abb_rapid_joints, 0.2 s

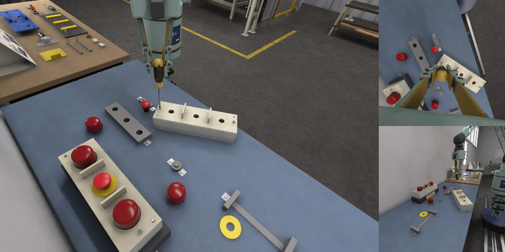R joints 42 40 93 0 47 -11, 646 -549 237, 1 0 -100, 52 85 0, 31. Torso joints 226. Base. Camera 1085 -895 569, -43 53 -74, 72 69 8
MoveAbsJ [41.8,39.8,93.3,0.3,46.7,-10.5], vmax, fine, tool0;
g_MoveTo 30.6;
Set_torso [225.9];
Set_base [0.0,0.0,0.0];

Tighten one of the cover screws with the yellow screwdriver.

MoveAbsJ [41.7,39.9,93.4,0.2,46.4,9.6], vmax, fine, tool0;
g_MoveTo 20.5;
Set_base [0.0,-0.1,0.0];
